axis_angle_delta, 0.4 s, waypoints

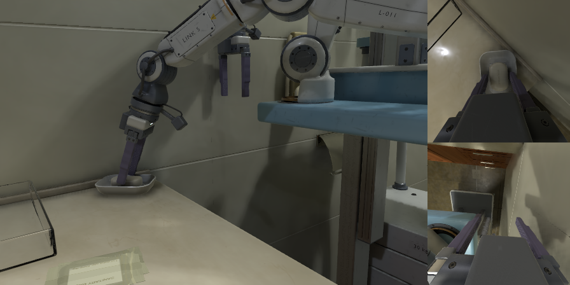R 381 -337 205, 0 0 -100, 0 -100 0, 80. L 688 -335 38, 26 -22 -94, -65 -76 0, 50. Camera 919 361 248, -55 -81 -20, -83 56 -3

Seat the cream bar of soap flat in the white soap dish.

right position: 0.0 0.0 0.0
left position: -1.1 2.0 9.0; rotation: -0.55 -0.05 -0.84 0.4; gripper: 8.0
